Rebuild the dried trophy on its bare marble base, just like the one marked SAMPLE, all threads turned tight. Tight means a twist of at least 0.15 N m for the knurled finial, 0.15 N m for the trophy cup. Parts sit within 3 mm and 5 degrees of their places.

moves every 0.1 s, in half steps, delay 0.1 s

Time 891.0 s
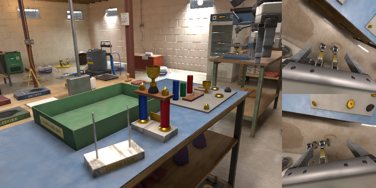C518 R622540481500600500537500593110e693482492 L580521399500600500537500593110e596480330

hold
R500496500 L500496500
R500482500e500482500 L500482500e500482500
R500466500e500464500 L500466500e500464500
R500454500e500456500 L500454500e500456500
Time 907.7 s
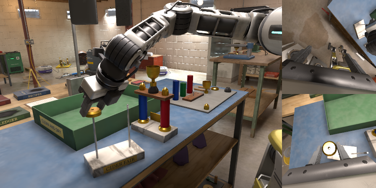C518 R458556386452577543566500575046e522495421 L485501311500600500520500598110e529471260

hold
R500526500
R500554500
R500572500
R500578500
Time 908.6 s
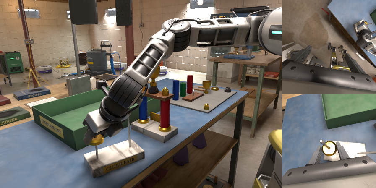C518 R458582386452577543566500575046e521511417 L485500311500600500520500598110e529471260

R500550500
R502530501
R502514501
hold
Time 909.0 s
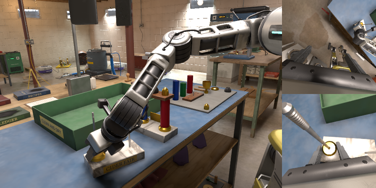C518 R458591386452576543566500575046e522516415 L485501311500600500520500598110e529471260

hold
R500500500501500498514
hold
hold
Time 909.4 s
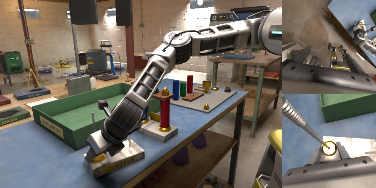C518 R458591386452577543566499575060e522516415 L485501311500600500520500598110e529471260

hold
R500500500
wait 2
R500470500
R500436500
R500408500
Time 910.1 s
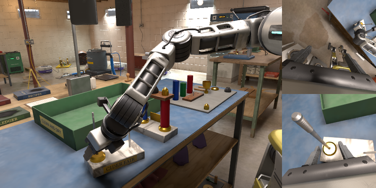C518 R458587386452577543566499575060e522515415 L485501311500600500520500598110e529471260

R501394503498502499500
R505388511497508498500
R512392521495518494500
R526402540490534490500
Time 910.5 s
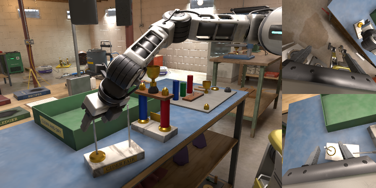C518 R459564387455578544569500572060e521501420 L485501311500600500520500598110e529471260

R538416561483550486500
R549434577476564486500
R555446586472574488500
R557452590469578488500
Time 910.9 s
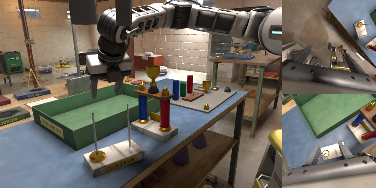C518 R468546401481588544592501539060e524491431 L485501311500600500520500598110e529471260

R556452587467578492500e535476590
R553452585467578499500e548472596
R551452584468580504500
R549452585467580509500
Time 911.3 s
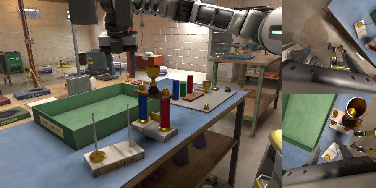C518 R482534422505598520596500473060e535485456 L485501311500600500520500598110e529471260

R546454585468578514500
R547462586472580520500
R548470589474584523500
R546482592478586529500
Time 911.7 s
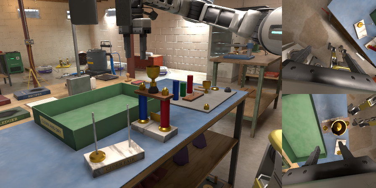C518 R491526439498600499569501428060e549486473 L485501311500600500520500598110e529471260

R545492597483586532500
R547504601489586534500
R550514600493586534500
R552522601501586534500
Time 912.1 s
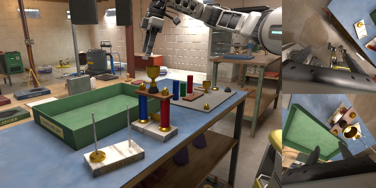C518 R501525460470595497510500401060e577493489 L485500311500600500520500598110e529471260

R553528602506586533500
R558532603509586526500
R563534602509586516500
R570534599507584507500
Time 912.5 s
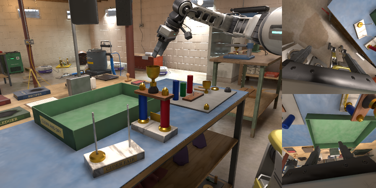C518 R513531483457586527447500415060e601502493 L485500311500600500520500598110e529471260

R574534597502584501500
R577536592492586494500
R580538584480586491500
R583540577471586492500
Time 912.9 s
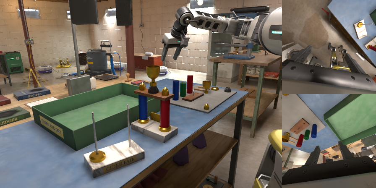C518 R532540506486589544404499472060e610505492 L485501311500600500520500598110e529471260

R587538572465586495500
R586538566463584501500e525510493
R586536562465582508506e531516490
R586534559468582514500e538516487
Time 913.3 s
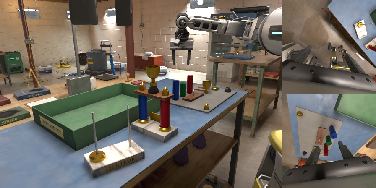C518 R551549521507598519407500536066e615508490 L485501311500600500520500598110e529472260

R584534558470582518500e538516487
R581536558472582522500e540520484
R581536558477582526500
R579532562484582530500
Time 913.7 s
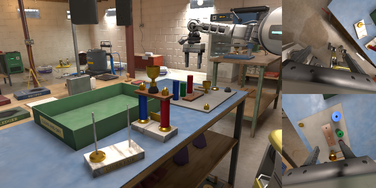C518 R569557534495600496446501584066e624512487 L485501311500600500520500598110e529472260

R579530564487582533500
R580532567493582534500e541530475
R580532570499582536500e541538472
R581530573505582535500e539540468
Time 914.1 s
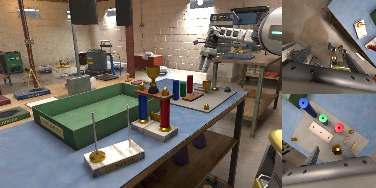C518 R587564549467594502507500600066e633518482 L485501311500600500520500598110e529472260

R583530574509582533500e535540466
R584534575516580530500e532544464
R581542573520576528500
R567564558518562520500
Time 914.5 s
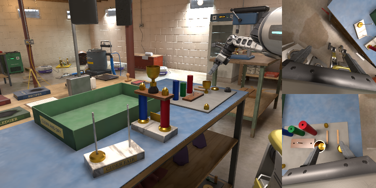C518 R603570563456584531558501582066e639525476 L485500311500600500520500598110e529471260

R548580543515544513500
R526576525510524507500
R510560510504508501500
R501532503
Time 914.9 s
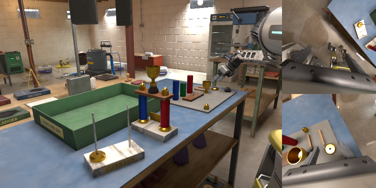C518 R613586571460577550579501562066e639534472 L485500311500600500520500598110e529471260

R498510499501500498500
hold
hold
R496518502
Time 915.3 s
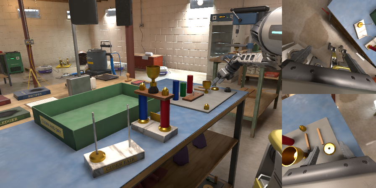C518 R613589571460577550579500562066e638536472 L485501311500600500520500598110e529471260

R492534502
R493536500
R497526498
R500514500
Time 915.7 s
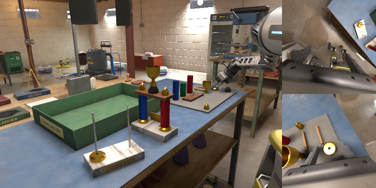C518 R611596571461577550579500562066e635538473 L485500311500600500520500598110e529471260

hold
R500500500
hold
R500500500500500500460
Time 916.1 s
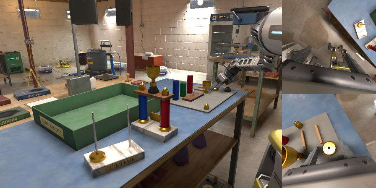C518 R611596571461577550579500562066e634539473 L485500311500600500520500598110e529471260

R500500500500500500460
R500500500500500500460
R500500500500500500490
R500494500500498500490e498506499
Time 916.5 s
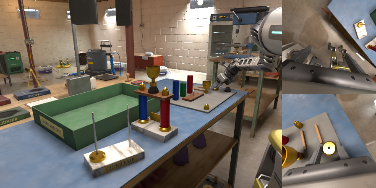C518 R611596571461577550579500562046e634539473 L485500311500600500520500598110e529471260

R498470499500498500490
R495442497498496499500
R483418486495486497500
R465406476491474492500
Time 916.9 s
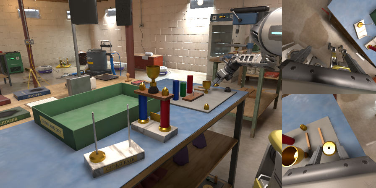C518 R611588570460578548577500564046e637537472 L485500311500600500520500598110e529472260

R442418460486458485500
R424438445481442478500e484452530
R415454437483432471500e472458534
R412462434486426468500e461456539
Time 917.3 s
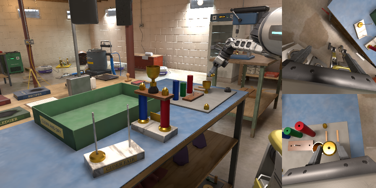C518 R595570559459589520543499590046e637523478 L485500311500600500520500598110e529471260

R413464435489426466500e456454540
R415462437493426464500e452456535
R417462438499426463500e450462531
R418462443505428465500e446468529
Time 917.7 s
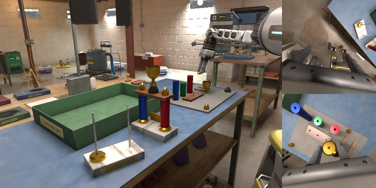C518 R578563546477597499494499600046e630516484 L485500311500600500520500598110e529472260

R418462446509428465500e444472525
R417462448515428467500
R416462449519428469500
R416460449521428473500
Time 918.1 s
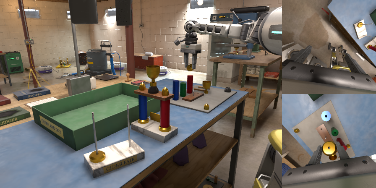C518 R558554533506600506437499577046e614508491 L485500311500600500520500598110e529471260

R415458451526428477500
R413458450531426480500
R414456445535426485500
R417456440534426489500
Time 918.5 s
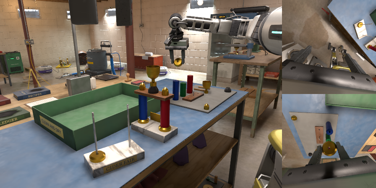C518 R539544521511593535405500531046e604504493 L485501311500600500520500598110e529471260

R420454433531424497500
R426456425524422500500
R433458415510424500500
R437460405496424499500
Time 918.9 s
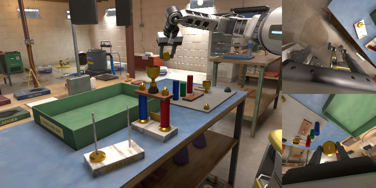C518 R522534504486585550404501473046e599502493 L485500311500600500520500598110e529471260

R442460397483424493500e477478499
R449462394479424485500
R453462395476424479500
R456464394475424473500
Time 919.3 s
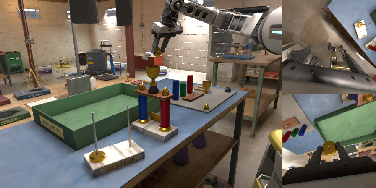C518 R512527484473592529430501429046e593498493 L485500311500600500520500598110e529471260

R459462394480424469500e414456480
R463464395485424465500e405452469
R466472394492422463500e394456456
R466484394496420461500e392454442
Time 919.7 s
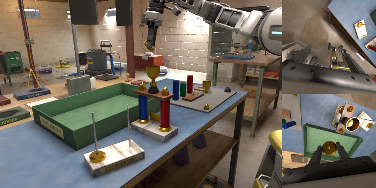C518 R503518458492600502489501401046e569487485 L485501311500600500520500598110e529472260

R468498395503422461500e399442425
R471512397508422464500e407436409
R473526401513424467500e416438396
R473538409516428470500e418458390
